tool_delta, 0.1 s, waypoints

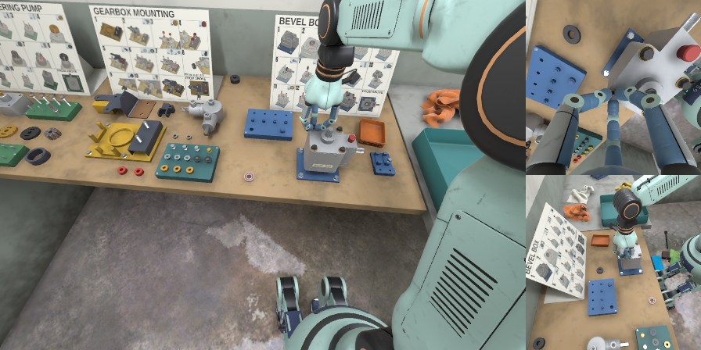R 144 419 430, 0 100 0, -3 0 -100, 7, tips 0 -11 146, 10 5 146, -10 5 146. Camera 560, 0 85 53, 100 0 0

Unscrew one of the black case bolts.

R500500498500500507499t500499500i501501500m499501500
